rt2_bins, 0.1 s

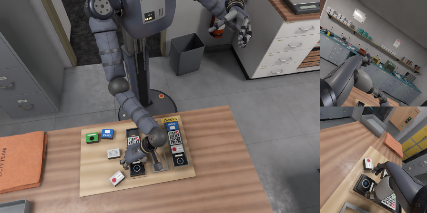R 569 -379 81, 3 -1 -100, -37 -93 0, 62, tips 15 9 125, 24 86 125, 7 86 125, -10 40 66, -22 39 60. L 498 51 553, 21 -95 -23, -96 -16 -24, 96, tips 15 12 123, 21 -106 124, 4 -106 125, -13 -107 122, -28 -104 102. Camera 871 -458 1011, -45 30 -84, 54 84 1

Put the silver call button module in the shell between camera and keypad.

0 127 122 129 124 119 136 68 128 128 128 128 128 128 128 128 128 128 128 128 128 128 128 128 128 128 128 128 128 0 128 128 128 128 128 128 128 128 128 128 128 128 128 128 128
